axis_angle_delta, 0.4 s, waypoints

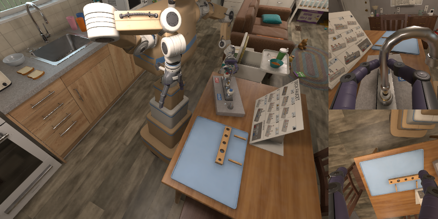R 295 -337 1163, 0 0 -100, 0 100 0, 126, tips 0 -74 146, 0 74 147. L 344 313 946, 54 -82 -20, -84 -55 -1, 11, tips 0 14 145, 0 -13 146. Base. Camera 610 -738 1663, -44 48 -76, 76 65 -2

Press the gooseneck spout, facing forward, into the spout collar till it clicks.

right position: 0.0 0.0 0.0; thumb: 0.0 0.0 0.0; index: 0.0 0.0 0.0
left position: 0.0 0.1 -0.2; rotation: 0.37 0.45 0.82 0.1; gripper: 0.0; thumb: 0.0 -2.6 -1.5; index: 0.0 3.7 -2.4
base: 0.0 0.0 0.0
